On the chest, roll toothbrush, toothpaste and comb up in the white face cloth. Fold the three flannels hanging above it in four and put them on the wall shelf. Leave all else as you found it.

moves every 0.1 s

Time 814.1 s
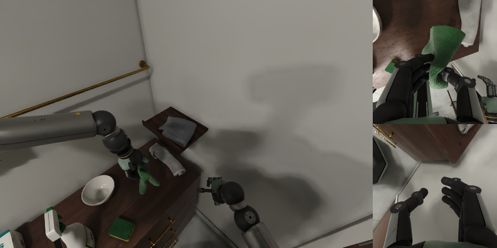C542 R536681333490589545498455589028t500476645i523522647m500522647r477522647e577638224 L454652342517598507589482541011t500514643i523489645m500485646r477489646e390551294 E492542

hold
hold
L501499499
hold
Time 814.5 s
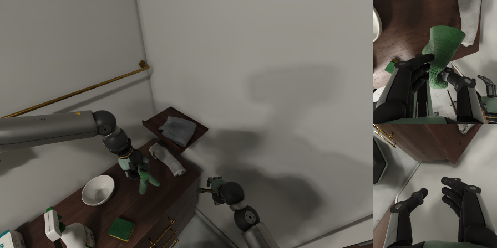C542 R536681333490589545498455589028t500476645i523522647m500522647r477522647e578638224 L454652342516598507589482541011t500514643i523489645m500485646r477489646e390551294 E492542

hold
hold
hold
hold
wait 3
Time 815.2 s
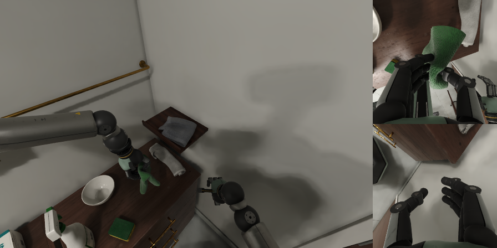C542 R536681333490589545498455589028t500476645i523522647m500522647r477522647e577638224 L454652342516598507589482541011t500514643i523489645m500485646r477489646e390551294 E492542

L500492499501498499500
L499484500501496497500e494492494
L498477501502495496500e489489490
L497472500503494495500e487490487
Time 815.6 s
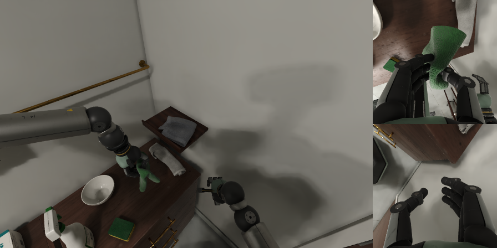C542 R536680333490589545498455589028t500476645i523522647m500522647r477522647e577638223 L453646343519598509587478545011t500514643i523489645m500485646r477489646e387548291 E492542

L497469502503493494500
L497469503502492494500
L497469504502491495500
L497469504503491495500
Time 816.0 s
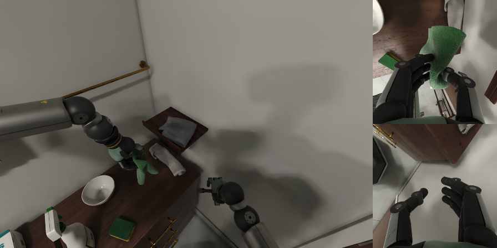C542 R536681333490589545498455589028t500476645i523522647m500522647r477522647e578638224 L452633345526595516578470554011t500514643i523490645m500485646r477489646e381544285 E492542

L497469504503490495500
L497469505502490495500
L497469506502490495500
L496469506502490495500
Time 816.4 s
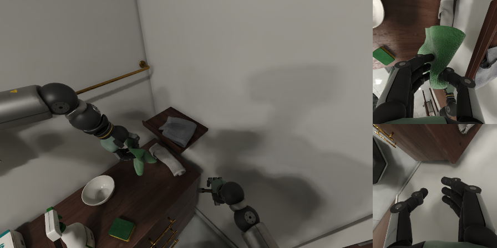C542 R536681333490589545498455589028t500476645i523522647m500522647r477522647e578638224 L451621347530593523568463563011t500514643i523490645m500485646r477489646e377541279 E492542

L497471507502490496500
L498471509502490496500e499489495
L498471510502490496500
L498470511502489497500
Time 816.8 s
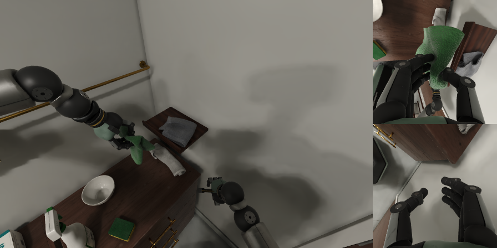C542 R536681333490589545498455589028t500476645i523522647m500522647r477522647e578638224 L449608352532590530555457571010t500514643i523490645m500485646r477489646e375537276 E492542

L499471512502489497500
L500472514502488497500m500506498
L499473516502487496500
L500475518502487496500
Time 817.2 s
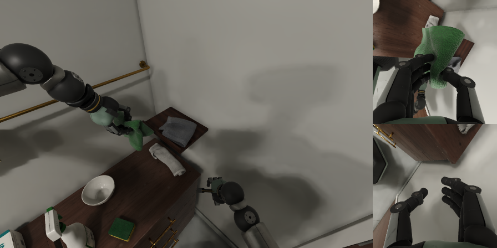C542 R536681333490589545498455589028t500476645i523522647m500522647r477522647e578638224 L448594359530587539537452579010t500513643i523490645m500485646r477489646e377533276 E492542

L500480520502486497500i500502500
L501483522503484498500
L504487524503484499500
L506489527502485499500i500502499r500502499
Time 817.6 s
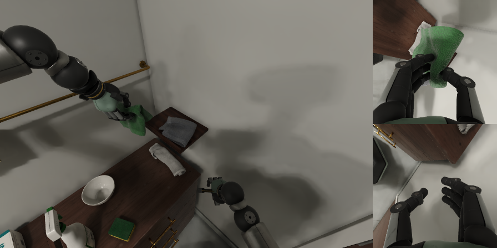C542 R536681333490589545498455589028t500476645i523522647m500522647r477522647e578638224 L448587369523585548516448584010t500513643i523490645m500485646r477489646e382530281 E492542

L508491528502486498500e522491519
L508492528502487499500
L508493528502487499500
L509494528502487499500t500493498
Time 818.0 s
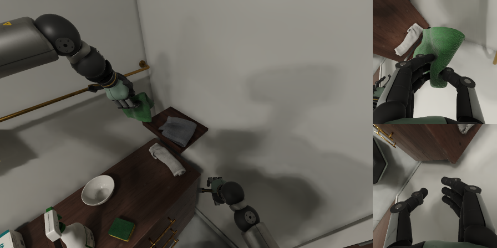C542 R536681333490589545498455589028t500476645i523522647m500522647r477522647e578638224 L451584381516584553500447585010t500513643i523491645m500485646r477489645e392526289 E492542

L509495528502487499500
L509496529502487499500
L509499528503486499500
L508501529503486499500t500493497i500502499m500507498r500502499
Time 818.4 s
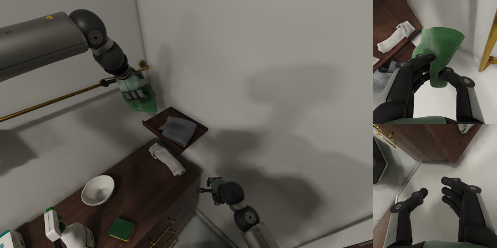C542 R536681333490589545498455589028t500476645i523522647m500522647r477522647e578638223 L455583396505582557480445581010t500513644i523491645m500485646r477489645e405526298 E492542

L507504528503486499500
L507506527503486499500
L507509526503487500500i500502500r500502500
L507511525503488500500
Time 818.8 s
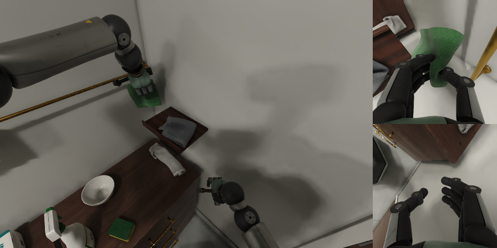C542 R536681333490589545498455589028t500476645i523522647m500522647r477522647e578638223 L457586408494580559463443573010t500513644i523491645m500485647r477489645e420528305 E492542

L506510520503490500500
L504507514502493500500t500492497
L501502506501496500500i500502499
L500500500r500503499
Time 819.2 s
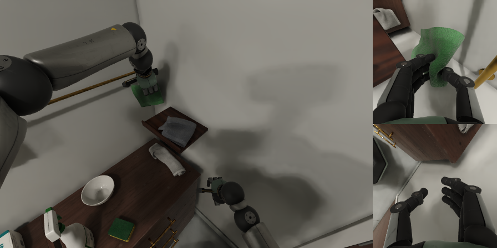C542 R536681332490589545498455589028t500476645i523522647m500522647r477522647e577638223 L459590415487579560455441568009t500512644i523491645m500485647r477489645e431531309 E492542

hold
hold
L499499498
hold
